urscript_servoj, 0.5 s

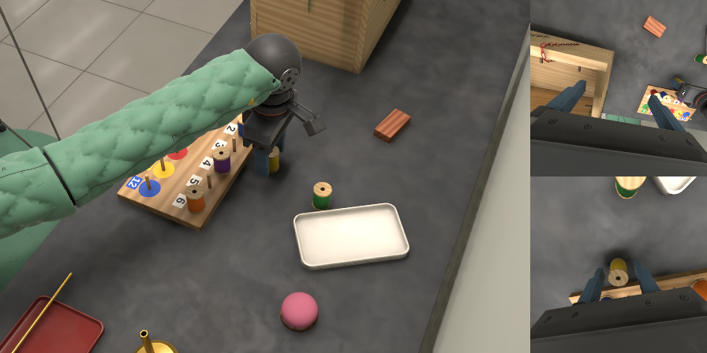R joints 76 23 -80 86 76 -93 62, 847 8 27, 0 0 -100, 0 -100 0, 52. L joints 76 39 -54 90 77 -116 44, 860 274 250, 0 0 -100, 0 -100 0, 110. Torso joints 534. Camera 1139 -622 833, -27 57 -78, 90 43 0
servoj([1.3208, 0.3933, -1.3932, 1.4999, 1.3276, -1.6282, 1.0777]) # right
rq_move(134) # right
servoj([1.3225, 0.6889, -0.9507, 1.5752, 1.3514, -2.0181, 0.7752]) # left
rq_move(0) # left
set_torso([0.534])

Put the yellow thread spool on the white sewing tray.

rq_move(208) # right
